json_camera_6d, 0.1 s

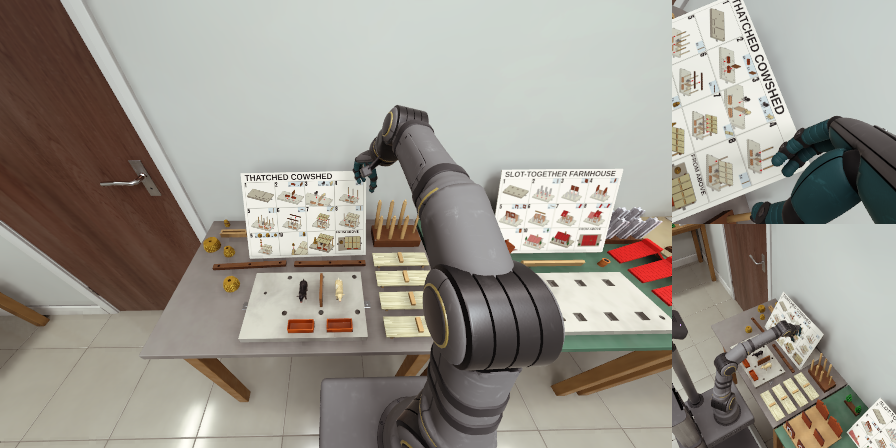R 80 -106 606, 11 65 75, -48 -63 62, 35, tips 13 15 104, 20 63 105, 5 63 105. Base. Camera 662, 0 -74 -68
{"arm": {"position": [0.080, -0.106, 0.606], "rotation": [-0.872, 0.426, -0.241, -0.476, -0.626, 0.617], "gripper": 0.035, "thumb": [0.013, 0.015, 0.104], "index": [0.020, 0.063, 0.105], "middle": [0.005, 0.063, 0.105]}, "base": [0.000, 0.000, 0.000]}

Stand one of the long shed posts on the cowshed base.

{"arm": {"position": [0.099, -0.097, 0.667], "rotation": [-0.931, 0.285, -0.229, -0.363, -0.646, 0.671], "gripper": 0.035, "thumb": [0.013, 0.015, 0.104], "index": [0.020, 0.063, 0.105], "middle": [0.005, 0.063, 0.105]}, "base": [0.000, 0.000, 0.000]}
